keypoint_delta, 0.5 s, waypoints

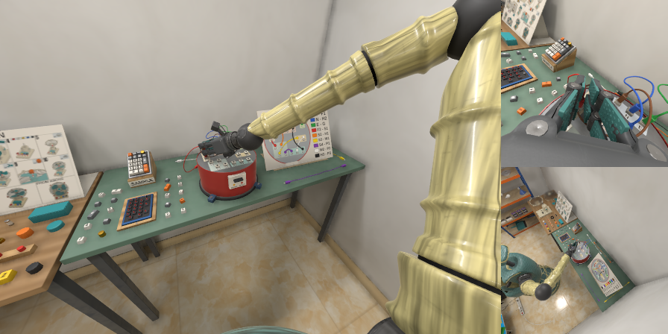R -180 313 602, -78 41 47, 52 0 86, 10. Base. Head -18 34. Camera 496, 0 56 83, 100 0 0

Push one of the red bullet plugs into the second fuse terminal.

R500500500493500487508500513 B500500500
